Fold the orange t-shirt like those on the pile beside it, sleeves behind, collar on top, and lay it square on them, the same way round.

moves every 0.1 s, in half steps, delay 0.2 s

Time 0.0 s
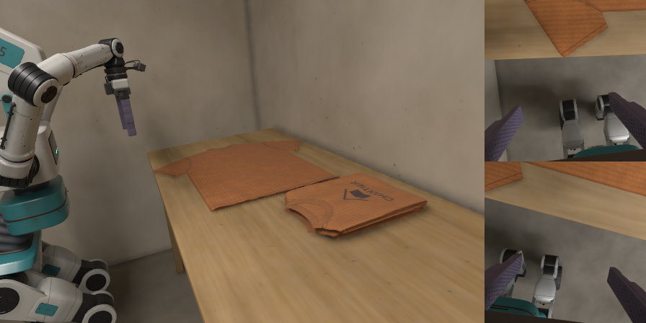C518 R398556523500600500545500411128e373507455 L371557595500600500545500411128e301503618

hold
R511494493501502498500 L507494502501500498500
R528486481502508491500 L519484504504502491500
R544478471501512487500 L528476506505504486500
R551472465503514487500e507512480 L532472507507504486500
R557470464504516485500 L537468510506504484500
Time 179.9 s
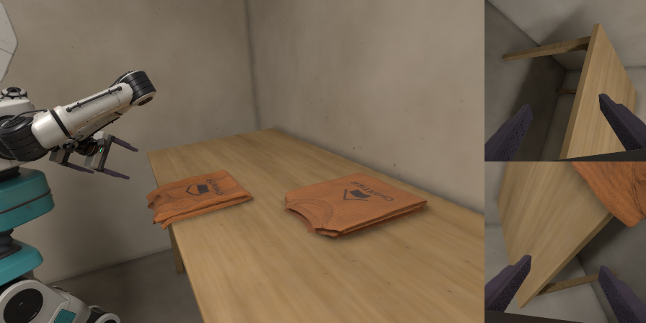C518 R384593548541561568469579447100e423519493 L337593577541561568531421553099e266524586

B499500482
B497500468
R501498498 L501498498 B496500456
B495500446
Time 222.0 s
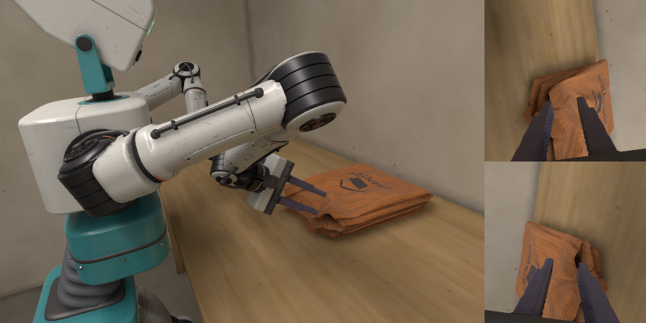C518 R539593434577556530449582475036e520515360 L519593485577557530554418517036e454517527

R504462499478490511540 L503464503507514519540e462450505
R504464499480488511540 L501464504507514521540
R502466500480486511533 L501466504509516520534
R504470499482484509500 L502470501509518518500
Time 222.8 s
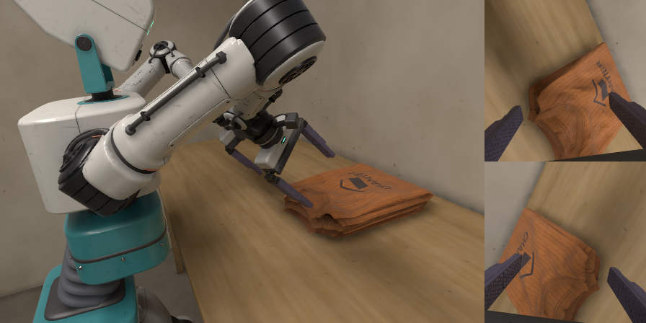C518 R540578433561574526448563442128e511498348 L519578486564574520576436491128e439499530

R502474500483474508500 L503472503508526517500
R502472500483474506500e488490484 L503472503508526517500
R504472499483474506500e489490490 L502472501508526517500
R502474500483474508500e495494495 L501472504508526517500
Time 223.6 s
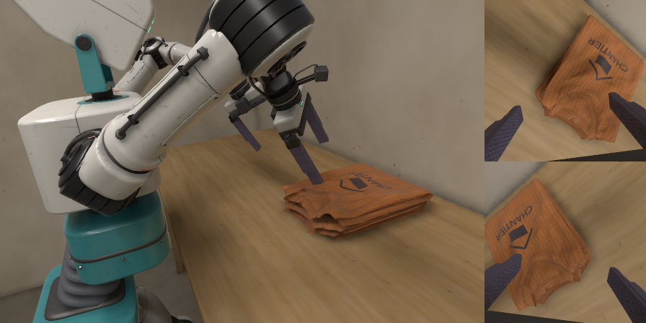C518 R541565433541587526470540413128e506494342 L520566487549587508579460454128e432495531

R502480500483474506500 L500480502508526517500
R502482500485476508500 L500482502508526517500e514496488
R502484500485476508500 L502484501508526515500e515494486
R500486500485476508500 L502484501508524515500
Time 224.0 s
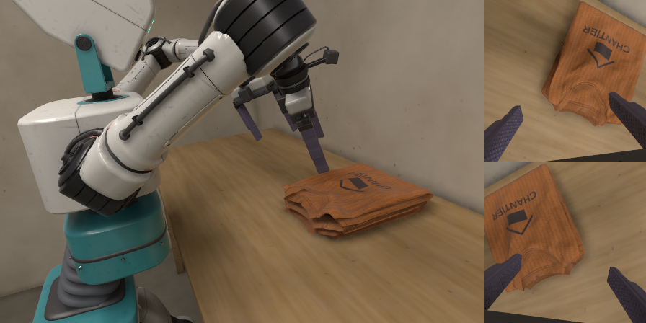C518 R541561433531592522486527405128e507495344 L520561488538592504572473437128e434496530

R500488502485476506500 L500486502506524515500
R502490500485478506500 L500488502506522515500
R500490500485480506500 L502492500508522515500
R500494500485480506500 L502492500507520513500
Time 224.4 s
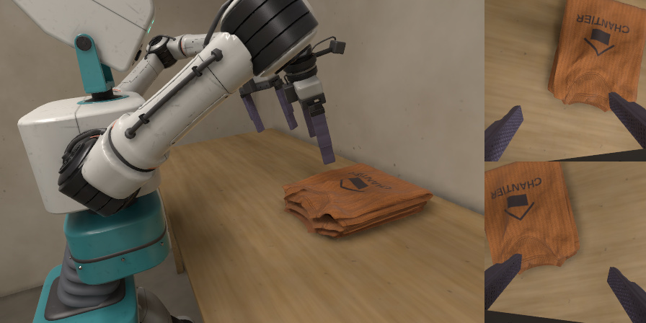C518 R541558433523596516503516401128e509495348 L521558488528596502562484423128e438495527

R500496500487480507500 L500494502507520513500
R502496500487480507500 L500496502507520513500
R502498500489482505500 L502498500505518513500
R500500500491486504500 L502498500504514509500
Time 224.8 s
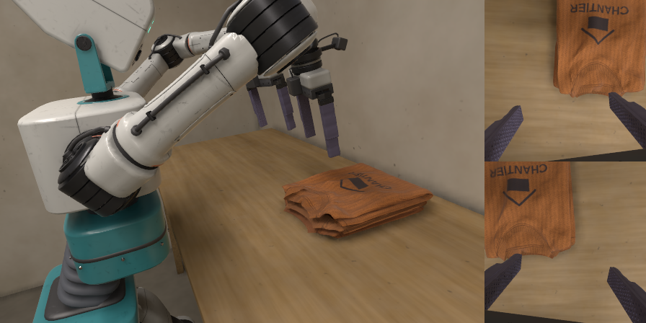C518 R541556433517598510516507402128e510495354 L521556488520598503551493415128e443495524

R500498500494492501500 L500500502503508503500
hold
L498500500500500500500
hold
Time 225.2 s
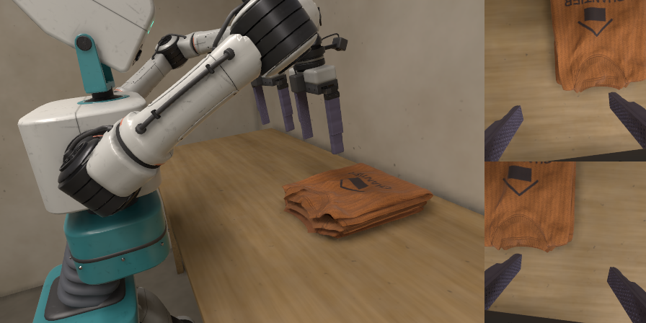C518 R541556433513599504526501404128e511496358 L521556488513599505542499409128e447496521

hold
hold
hold
hold
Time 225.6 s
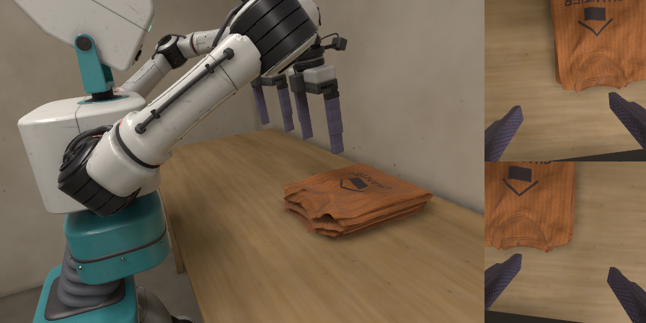C518 R541556433513599504526501403128e511496358 L521556488513599505542499409128e446496521

hold
hold
hold
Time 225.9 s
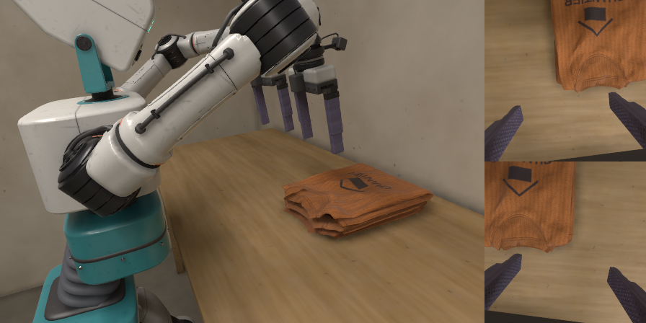C518 R541556433513599504526501403128e511496358 L521556488513599505542499409128e446496521

hold
hold
hold
hold
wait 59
done
